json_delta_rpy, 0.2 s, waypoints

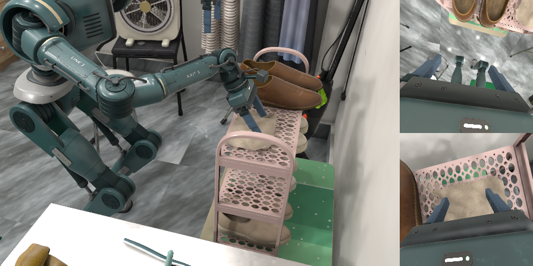R 647 -115 805, 54 -1 -84, 0 -100 1, 85. L 441 127 986, 0 0 -100, 0 -100 0, 110. Camera 744 -1042 1452, -23 77 -60, 96 28 0

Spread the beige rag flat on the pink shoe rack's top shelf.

{"right": {"position": {"x": -3.5, "y": -0.1, "z": -22.7}, "rotation": {"roll": 0.1, "pitch": -0.1, "yaw": 2.5}}, "left": {"position": {"x": 0.3, "y": -0.6, "z": -0.1}}}
